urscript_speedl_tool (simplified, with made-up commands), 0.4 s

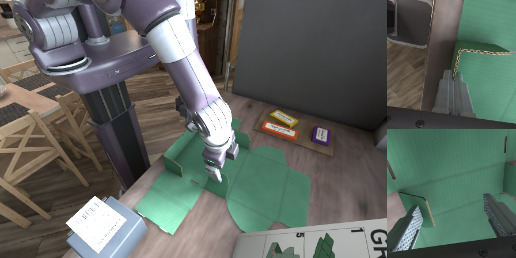R 83 428 333, 23 95 22, 46 -31 83, 94. L -15 435 506, 0 100 1, 86 0 -51, 2. Base. Camera 497, -1 66 75, 100 2 0

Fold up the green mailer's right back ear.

right: speedl(in_tool([-0.004, -0.031, -0.070, 0.05, 0.10, -0.52]), a=5)
right: rq_move(0)
left: speedl(in_tool([-0.002, -0.001, 0.000, 0.00, 0.00, 0.00]), a=5)
left: rq_move(255)
set_base([0.000, 0.000, 0.000])
